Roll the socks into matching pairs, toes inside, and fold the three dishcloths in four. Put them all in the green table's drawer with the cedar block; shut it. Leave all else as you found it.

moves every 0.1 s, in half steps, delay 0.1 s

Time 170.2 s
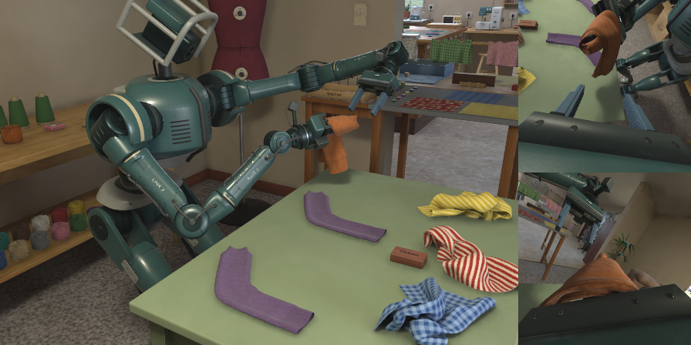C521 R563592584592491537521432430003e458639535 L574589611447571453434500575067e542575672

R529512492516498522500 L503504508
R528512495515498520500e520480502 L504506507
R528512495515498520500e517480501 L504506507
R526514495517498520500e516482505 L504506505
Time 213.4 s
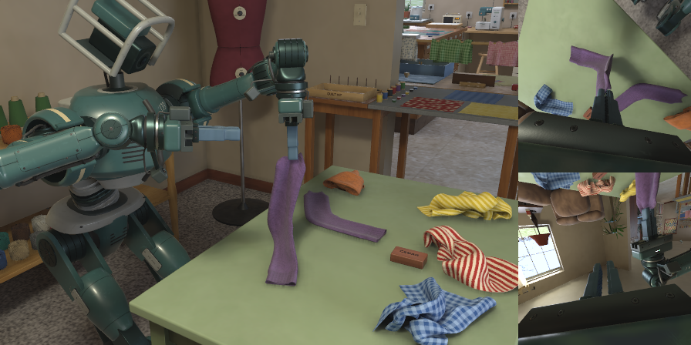C521 R491564468599507515484511598010e365579443 L520584506504599487512513598002e507556582

L553456550500496500500
L544472550
L539494554500496500500
L532512557501496502500
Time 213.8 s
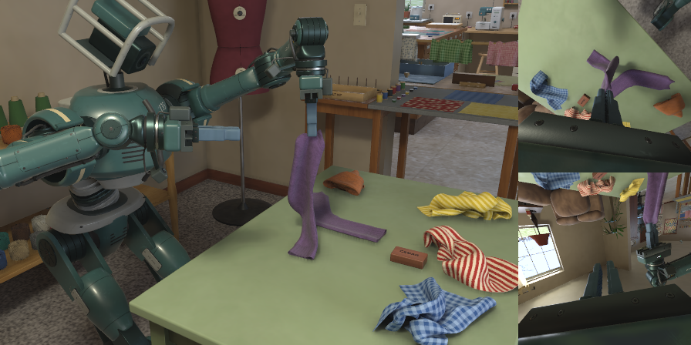C521 R491564468599507515484511598010e365579443 L530577517504599486509513599002e509554590

L525532561
L520544561501498502500e527522573
L517554564499496503500
L514562567499496504500
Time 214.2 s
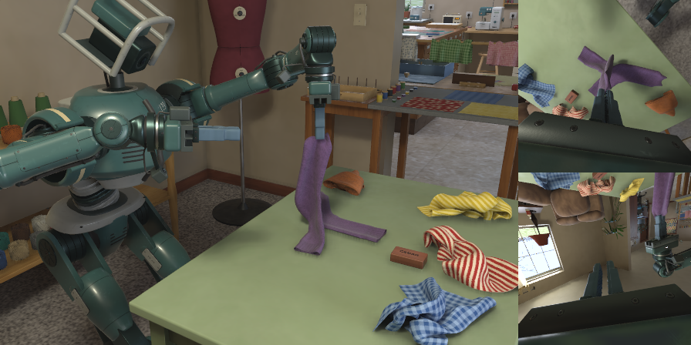C521 R491564468599507515484511598010e365578443 L535586530503599486507514599002e515559605

L510566566
L508566563501498504500
L508564561501498504500
L507562559499498504500
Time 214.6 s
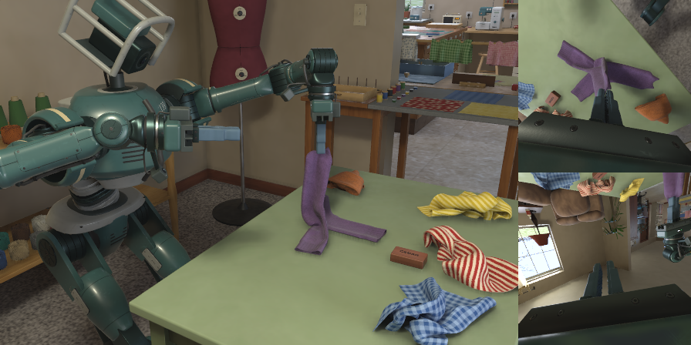C521 R491564468599507515484511598010e365578443 L537600543500599486505514599002e518568620

L507558557
L507554557
L505554553
L503556554
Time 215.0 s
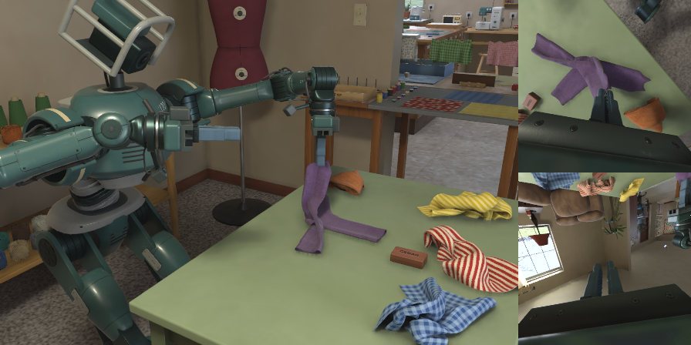C521 R491564468599507515484511598010e365578443 L538612555499599486504514599002e518574633

L501556554
L501552552
L500550549
L500546544
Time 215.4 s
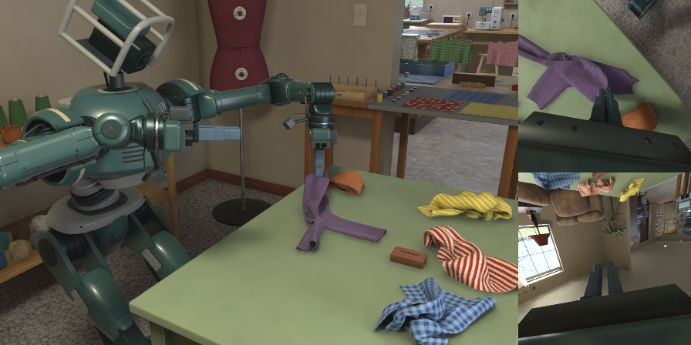C521 R491564468599507515484511598010e365578443 L539623566499599486504514599002e515580644

L500540538
L500534532
L500520519
hold
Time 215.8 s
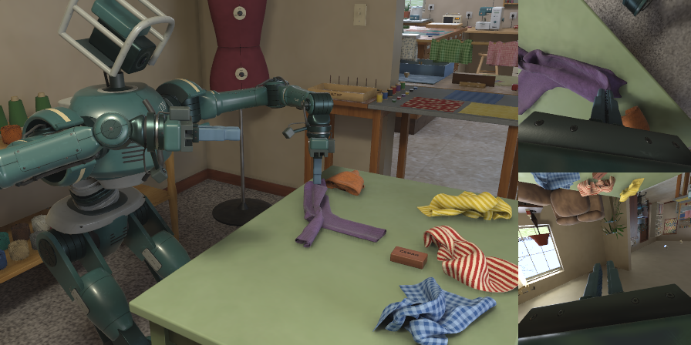C521 R491564468599507515484511598010e365578443 L539630573499599486504514599002e513583650

hold
hold
hold
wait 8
L499514509e495498510
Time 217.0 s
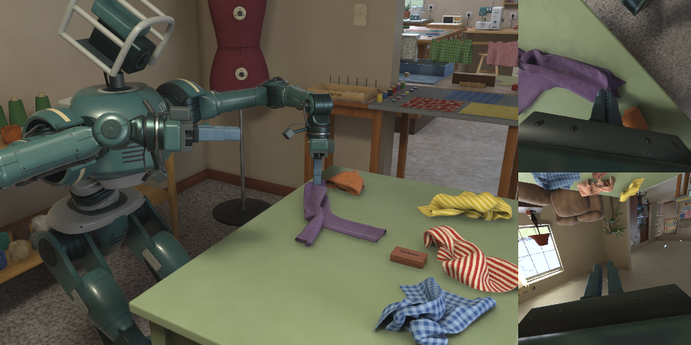C521 R491564468599507515484511598010e365578443 L539630572499599486504514599002e513583650

L500526519
L499532523
L500530519500498500512
L499518511
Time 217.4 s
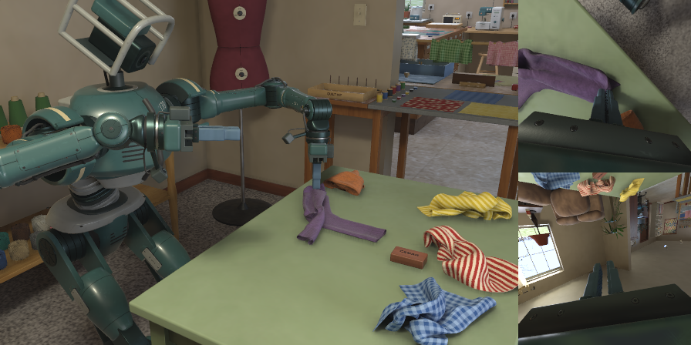C521 R491564468599507515484511598010e365578443 L539636576499599486504514599007e511584653

L499508504500500500522
L500504500
L500506500
L500506500
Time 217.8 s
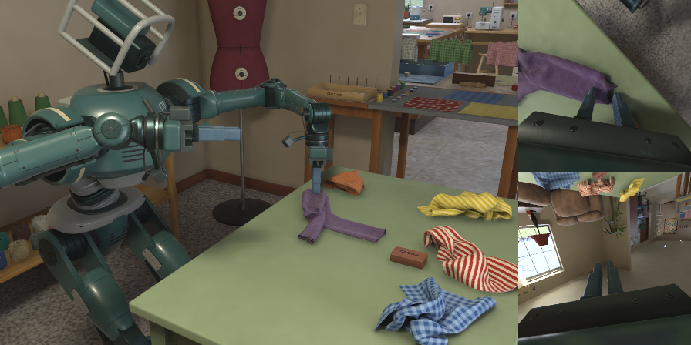C521 R491564468599507515484511598010e365578443 L539637577499599486504514599029e511584654

L500506500
hold
hold
hold
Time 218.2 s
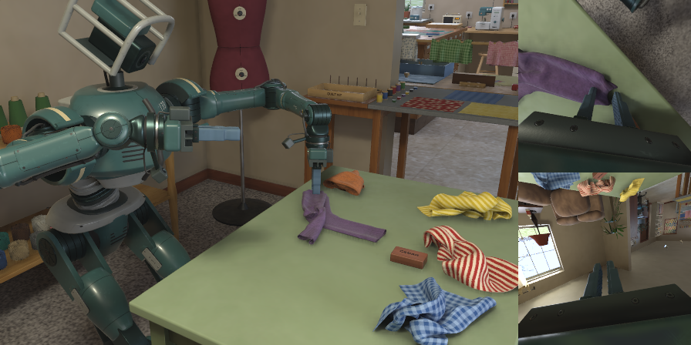C521 R491564468599507515484511598010e365578443 L539638577499599486504514599029e511585654

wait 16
L499504498
L499506498
L499508498
L499506498
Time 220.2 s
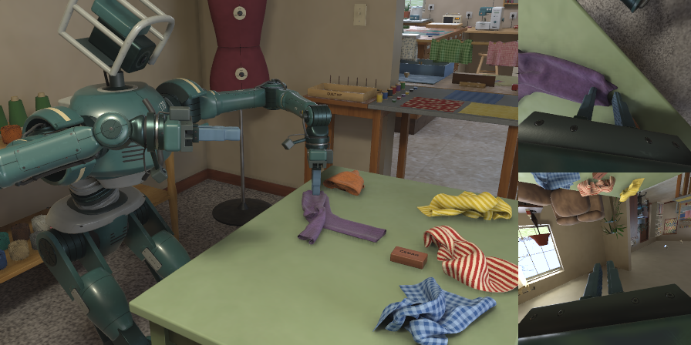C521 R491564468599507515484511598010e365578443 L539639577500599486504514599030e511585654

hold
hold
L500506500500500500470
hold
hold
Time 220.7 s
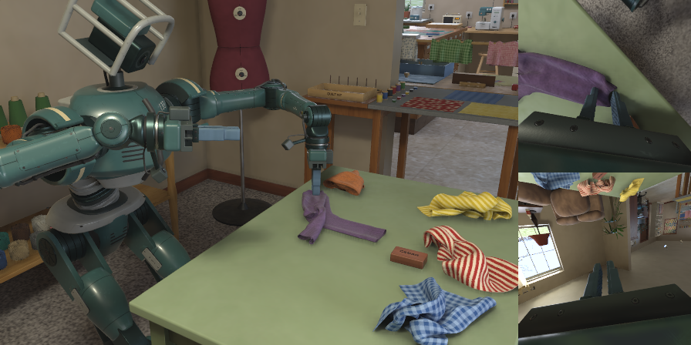C521 R491564468599507515484511598010e365578443 L539639577500599486504514599015e511585654

hold
hold
hold
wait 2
L499490498
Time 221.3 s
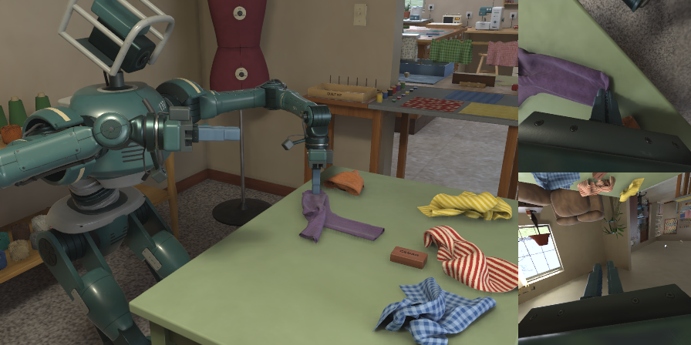C521 R491564468599507515484511598010e365578443 L539639576500599486504514599002e511585654

L501474496
L502462493
L500464494
L499476496
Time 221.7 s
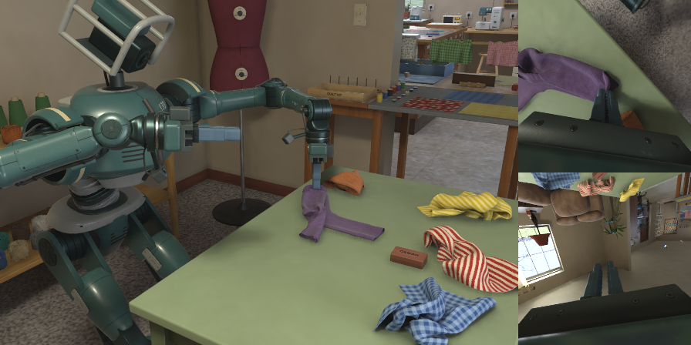C521 R491564468599507515484511598010e365578443 L539633575500599486504514599002e511583653

hold
hold
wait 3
L504508499503500501500
L505514496506500500500
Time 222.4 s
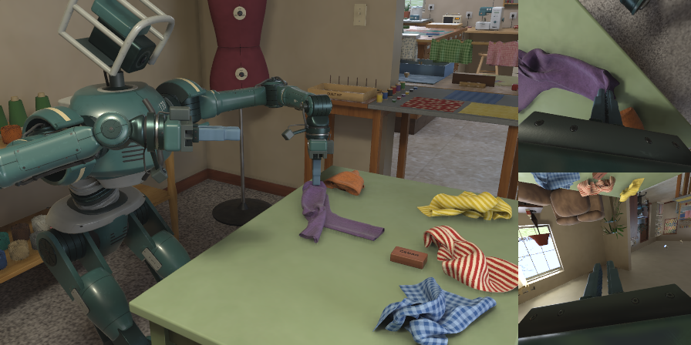C521 R491564468599507515484511598010e365578443 L539631575500599486504514599002e512583652

L505516496508500499500
L504512499506500500540
L502508499504500499540
L502504499502500499538
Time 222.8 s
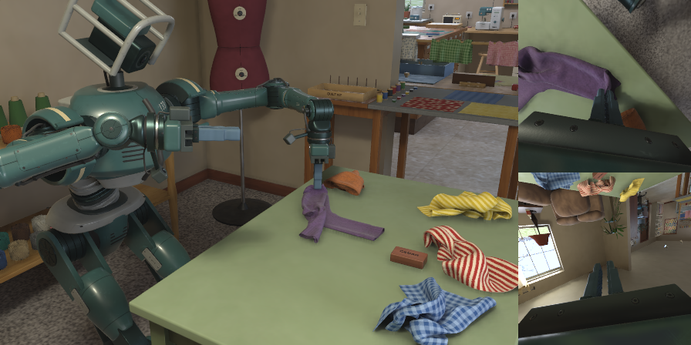C521 R491564468599507515484511598010e365578443 L540634574499600491504509600012e513583649

hold
L500500500
hold
hold
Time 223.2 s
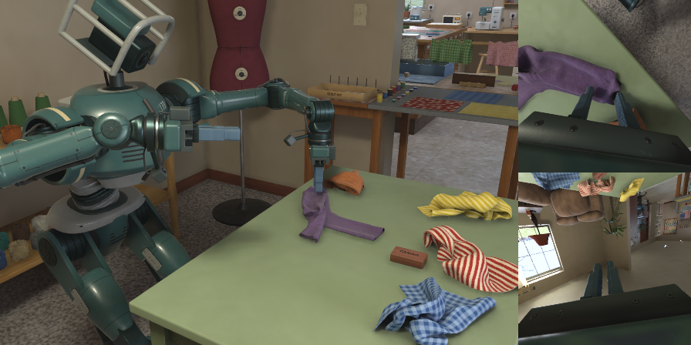C521 R491564468599507515484511598010e365578443 L540635574500600491504509600046e513583649

hold
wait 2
L501506502
L501514502
L499520503
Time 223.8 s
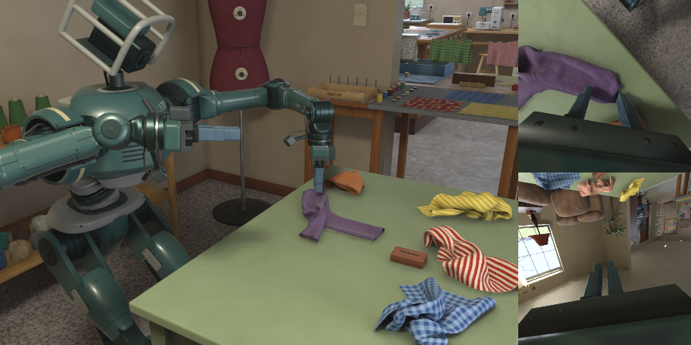C521 R491564468599507515484511598010e365578443 L540636574500600491504509600046e513584649

L499520503
L499516504
L501512502
L500508500
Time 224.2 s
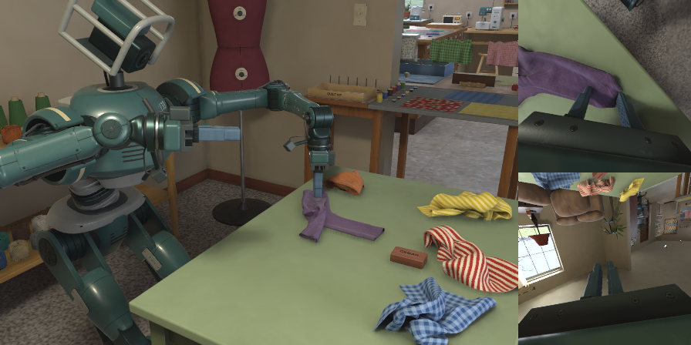C521 R491564468599507515484511598010e365578443 L540639575500600491504509600046e513585650

hold
L500506500500500500490
L500506500500500500490
L500506500500500500490
L500506500500500500490
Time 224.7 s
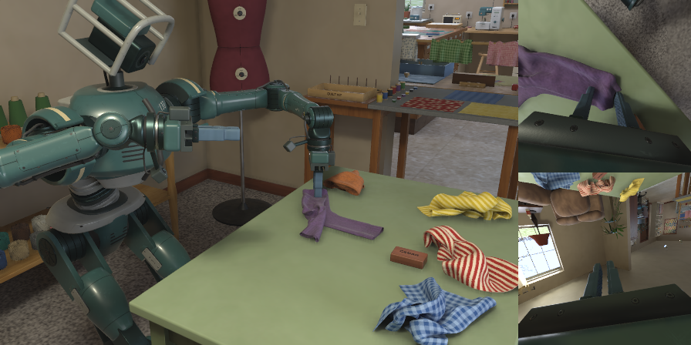C521 R491564468599507515484511598010e365578443 L540639575500600491504509600032e513585650

L500506500500500500490
L500506500500500500490
L499506503501500502490
L499506503501500502492
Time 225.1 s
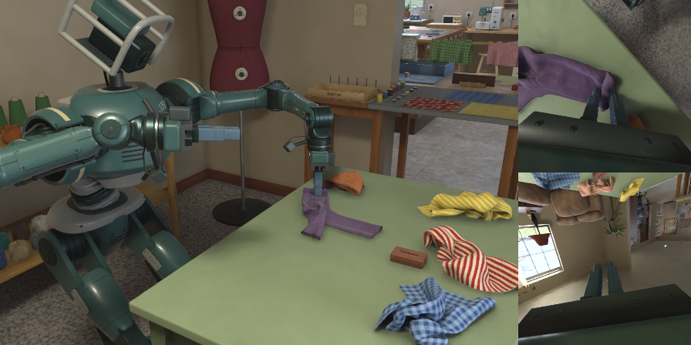C521 R491564468599507515484511598010e365578443 L540639575500600491504509599013e513585650

L499506503503500501494
hold
hold
hold
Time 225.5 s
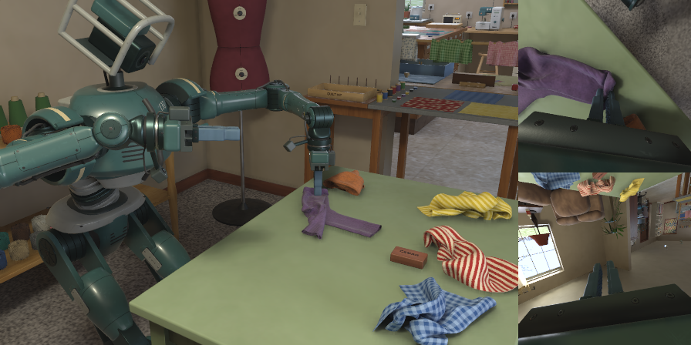C521 R491564468599507515484511598010e365578443 L540639575500600491504509600006e513585650

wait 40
L499488498
L500468494e502482493
L502450487
L499442485
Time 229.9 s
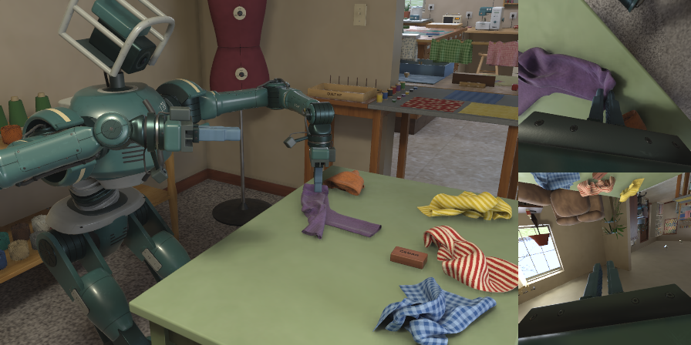C521 R491564468599507515484511598010e365579443 L540633574500600492504508600006e513582648

L500444487
L501452489
L500472494
hold
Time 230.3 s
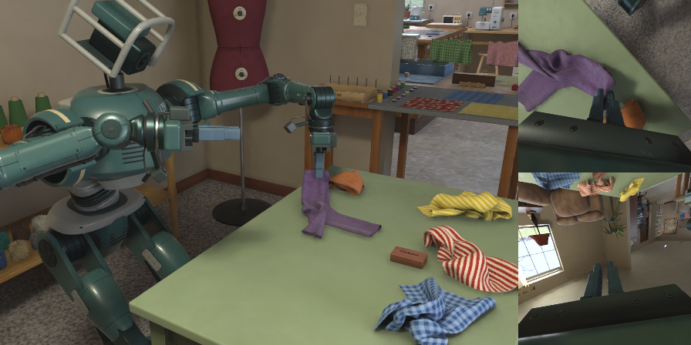C521 R491564468599507515484511598010e365579443 L540624571499600492504508600006e514579646

L500500500
hold
R501500502500500500504 L501498497
R503498514503494501500 L502480487498494501500
R505494528505490503509 L502458474494486500500
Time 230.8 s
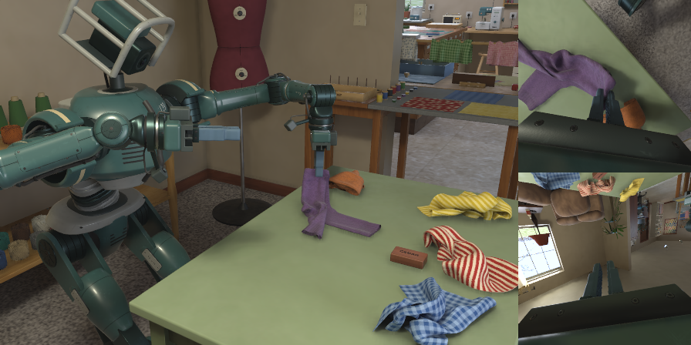C521 R491564469598508517483510598014e366579443 L540622570499600491502509600006e515579645

R508490537506488504500 L503440465494482500500
R510490543506488504505 L503428459494484502500
R512490547506488504500 L502422455494484502500
R510488549506488504505 L499418454494484502500
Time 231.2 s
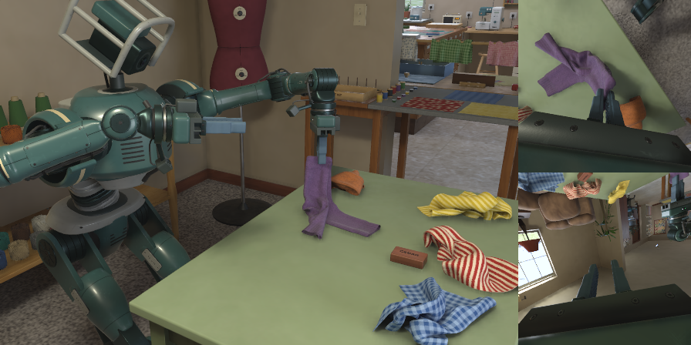C521 R493562477596510525474505597025e370577443 L540608562500599486490513599006e516574638

R512486555506488504500e529480499 L496418457494482502500
R514486554506488504505 L490420459494482502500
R515486556506488504500 L484422465494482502500
R515488556506486504505 L479422469495480504500
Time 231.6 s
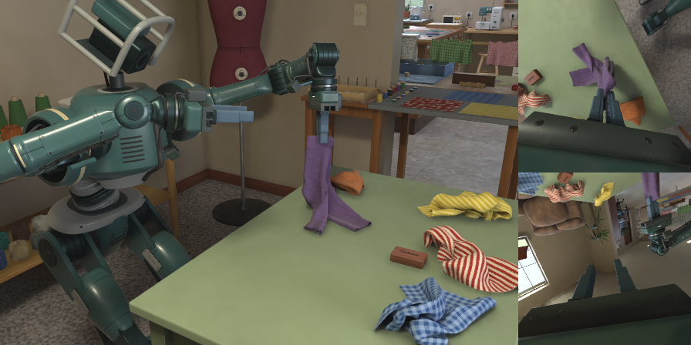C521 R496559489593511534466501594035e377573443 L538591554500598482478517596006e517566629

R515488556505486503500 L477420470494478506500e492456469
R514490554505488503500 L475418470494478506500
R515492556506488504500 L473416471494478506500
R517492557506486506500 L472418474496480506500e483452468
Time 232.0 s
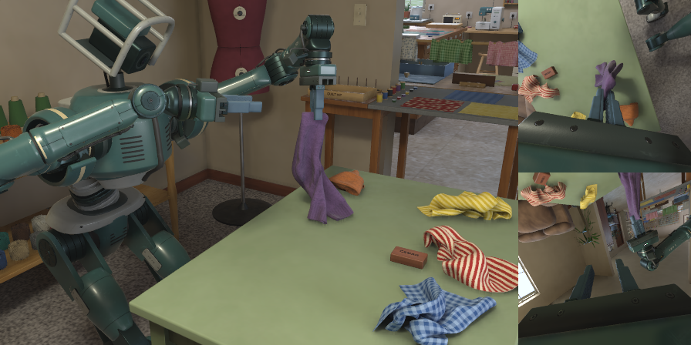C521 R499556501589512543457496590040e386571443 L533573548499598478462520590006e515557622

R522492558507486508500 L473426475496480506500e480452473
R522492560507486508503 L473434475494478506500e478454478
R521492563507486508500 L475444477494478506500e481462481
R520494561506486506500 L478454480495480504500
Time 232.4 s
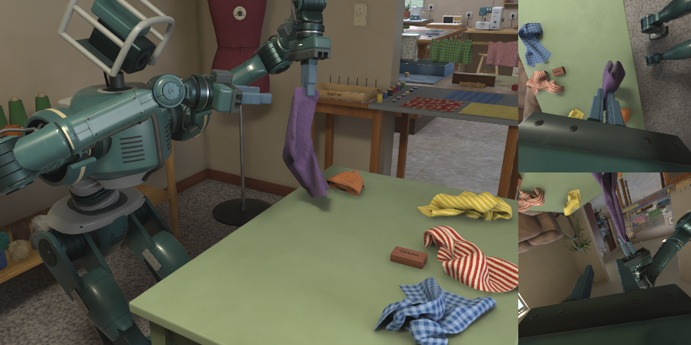C521 R504555513584515553449488585043e397568445 L527559543498597474447521582006e511547617

R520494559506486506500 L480466484495482504500
R519496555506486506500 L480476486495484504500
R516494547507486508500 L482480489496486506500
R513496538504488507500 L484486491496488506500
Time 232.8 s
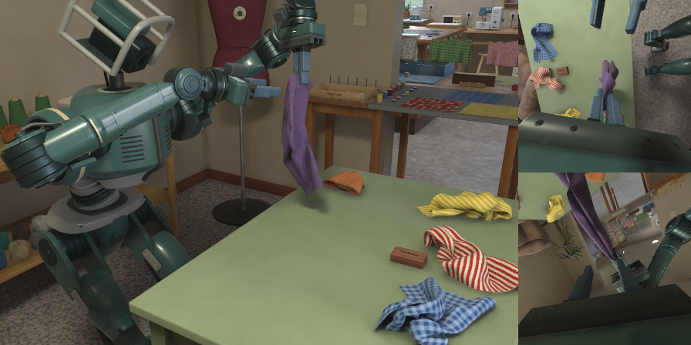C521 R508554525577517562441482579043e407568448 L523553540498596471437522575006e509544615

R508498523503492503500 L492492494497492503500
hold
hold
hold
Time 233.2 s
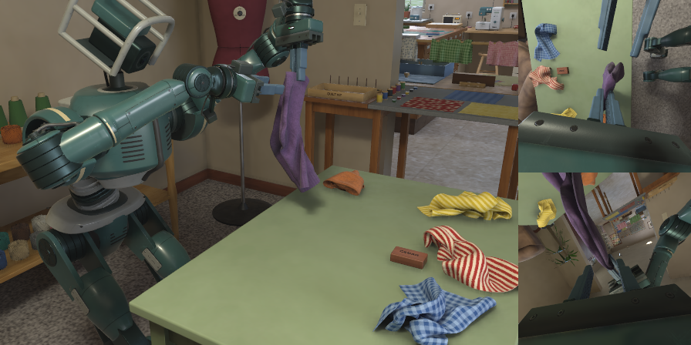C521 R509553528575517564439480576043e410568449 L522552539498595469434522572006e508543615

hold
hold
hold
hold
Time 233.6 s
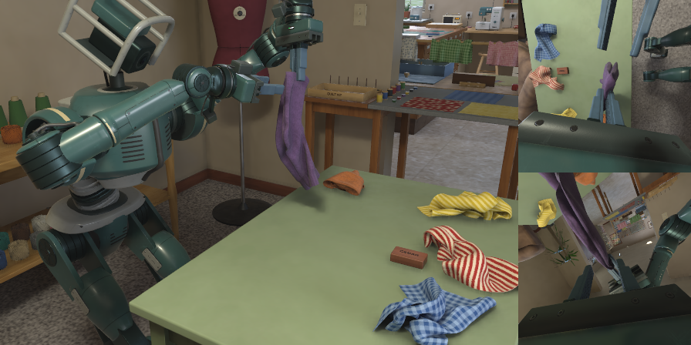C521 R509553528575517564439480576043e410568449 L522552539498595469434522572006e508543615

hold
hold
hold
hold
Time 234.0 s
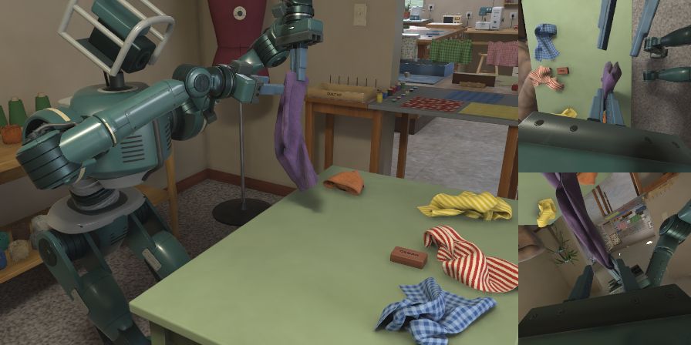C521 R509553528575517564439480576043e410568449 L522552539498595469434522572006e508543615

hold
hold
hold
hold
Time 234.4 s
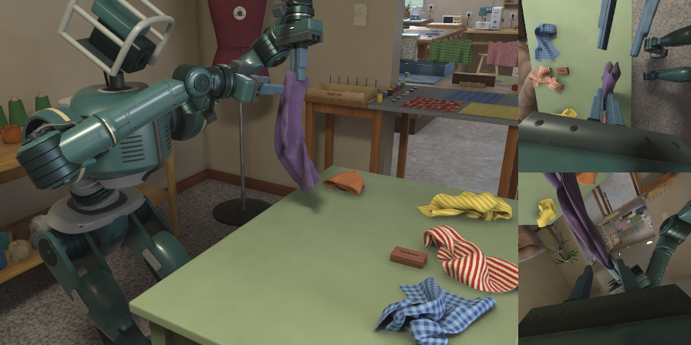C521 R509553528575517564439480576043e410568449 L522552539498595469434522572006e508543615

hold
hold
hold
hold
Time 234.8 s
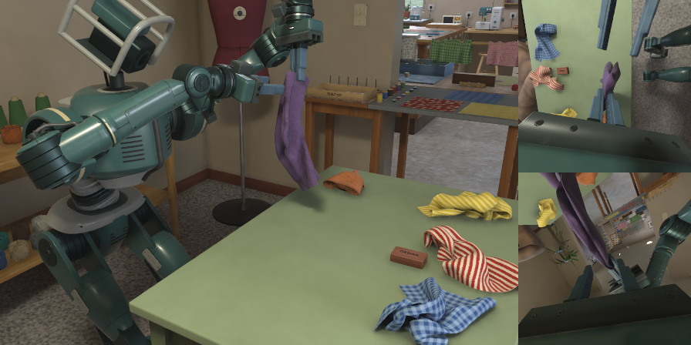C521 R509553528575517564439480576043e410568449 L522552539498595469434522572006e508543615

hold
hold
hold
hold
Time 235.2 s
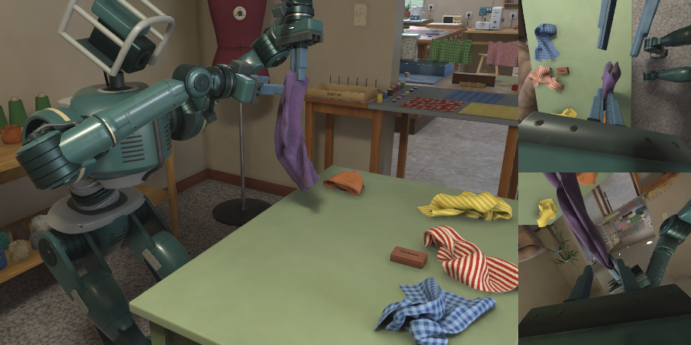C521 R509553528575517564439480576043e410568449 L522552539498595469434522572006e508543615

hold
hold
hold
hold
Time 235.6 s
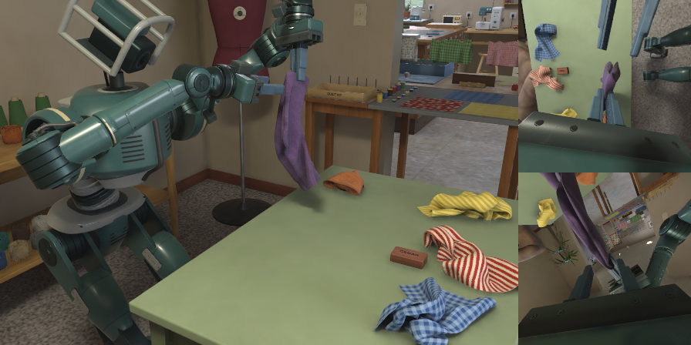C521 R509553528575517564439480576043e410568449 L522552539498595469434522572006e508543615

hold
hold
hold
hold
hold
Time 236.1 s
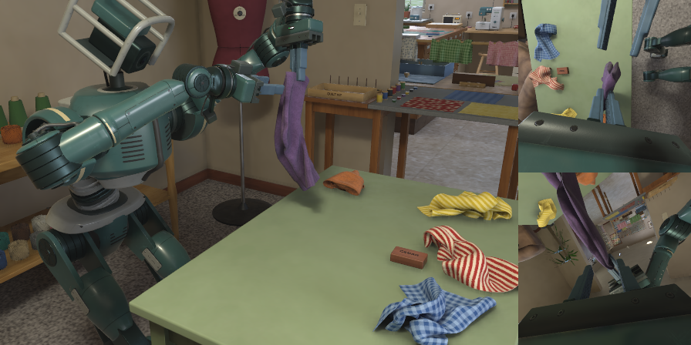C521 R509553528575517564439480576043e410568449 L522552539498595469434522572006e508543615

R509508508499500503500
R518514515e516492509
R524518521499500503500e519486513
R527516523e524490515
R529514524
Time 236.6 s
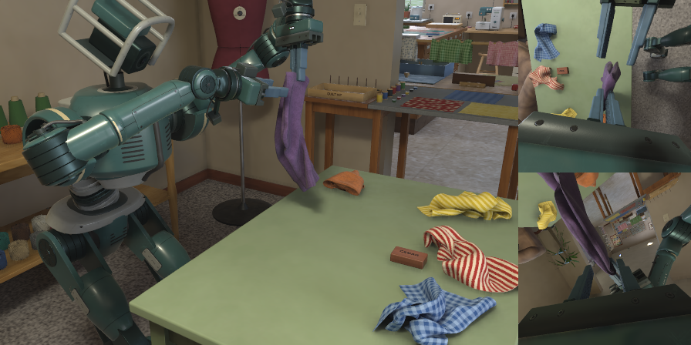C521 R512556531574519564439479576043e415566452 L522552539498595469434522572006e508544615

R532512525500500500496
R535508528
R535508528500500500497
R527506525
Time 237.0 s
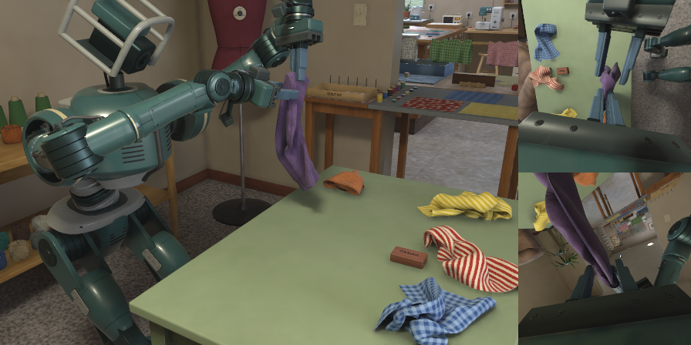C521 R519558537574519565439479576036e422566456 L522552539498595469434522572006e508544615

R518504517
R509500508
hold
hold
